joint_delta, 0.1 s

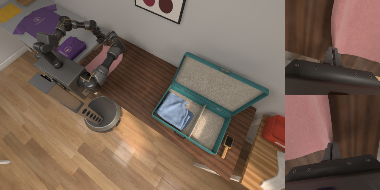R joints 96 -1 -118 64 -60 11 73, 636 -42 75, 14 6 -99, 99 -8 14, 4. L joints 96 19 -117 73 -60 8 53, 646 191 74, 13 -8 -99, -99 6 -14, 6. Torso joints 728. Base. Camera -114 -833 1261, 33 23 -92, 51 -86 -3

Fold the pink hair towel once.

R527535526632488422581496 L523550521632496424568501 T501 B500500500
